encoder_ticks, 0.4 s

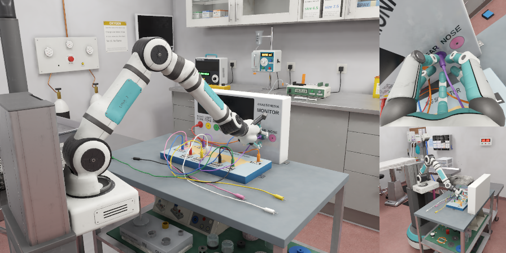R joints 5 33 103 -41 -25 -144, 814 4 119, 88 20 -43, -44 0 -90, 33, tips 0 -24 146, 22 -7 146, 15 21 147, -14 19 146, -22 -7 146. Torso joints 602. Base. Camera -259 -909 537, 59 77 -26, 79 -61 -2
2106,2423,3221,1576,1763,413,33,0,-24,146,22,-7,146,15,21,147,-14,19,146,-22,-7,146,602,0,0,2048

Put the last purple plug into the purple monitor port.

2091,2286,3375,1588,1778,475,37,0,-25,146,24,-8,146,17,23,147,-14,20,146,-23,-7,146,602,0,0,2048
